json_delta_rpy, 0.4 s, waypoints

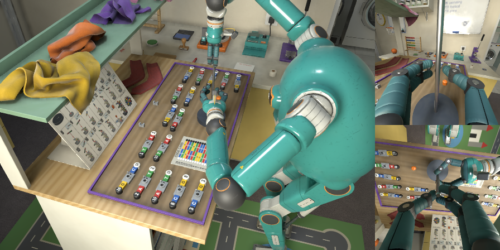R 421 -23 294, 0 0 -100, -16 99 0, 0, tips 0 -8 145, 12 11 147, -12 3 144. L 415 -18 163, 30 -96 0, -96 -30 -1, 18, tips 0 18 145, 12 -17 147, -12 -17 146. Base. Camera 185 1049 930, 23 -72 -66, -95 -30 0

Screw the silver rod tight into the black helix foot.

{"right": {"position": {"x": -1.3, "y": -2.5, "z": 0.0}, "rotation": {"roll": 0.0, "pitch": 0.1, "yaw": -54.1}, "thumb": {"thumb_x": 0.0, "thumb_y": 7.2, "thumb_z": -3.2}, "index": {"index_x": 0.0, "index_y": -7.1, "index_z": -2.7}, "middle": {"middle_x": 0.0, "middle_y": -0.7, "middle_z": -0.3}}, "left": {"position": {"x": -0.8, "y": -0.1, "z": -1.6}, "rotation": {"roll": 0.0, "pitch": 0.0, "yaw": -0.2}, "thumb": {"thumb_x": 0.0, "thumb_y": 0.3, "thumb_z": 0.0}, "index": {"index_x": 0.0, "index_y": -0.1, "index_z": 0.0}, "middle": {"middle_x": 0.0, "middle_y": -0.1, "middle_z": 0.0}}, "base": {"forward": -0.1, "left": -0.1, "turn_left": 0.0}}
